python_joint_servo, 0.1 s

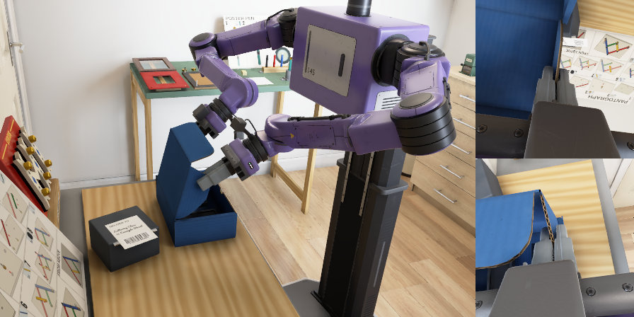R joints 69 38 86 124 -128 -109 130, 502 -88 168, 76 -8 -64, -10 -99 0, 6. L joints 86 51 66 126 -16 75 77, 534 124 174, 85 -14 -50, 16 99 1, 6. Torso joints 833. Camera 911 955 677, -44 -79 -44, -89 46 5
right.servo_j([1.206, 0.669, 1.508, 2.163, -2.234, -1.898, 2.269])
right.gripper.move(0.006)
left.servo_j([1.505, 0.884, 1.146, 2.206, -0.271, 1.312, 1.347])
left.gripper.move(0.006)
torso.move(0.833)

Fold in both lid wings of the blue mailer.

right.servo_j([1.140, 0.587, 1.495, 2.125, -2.276, -2.075, 2.481])
right.gripper.move(0.000)
left.servo_j([1.449, 0.803, 1.125, 2.193, -0.473, 1.524, 1.435])
left.gripper.move(0.000)
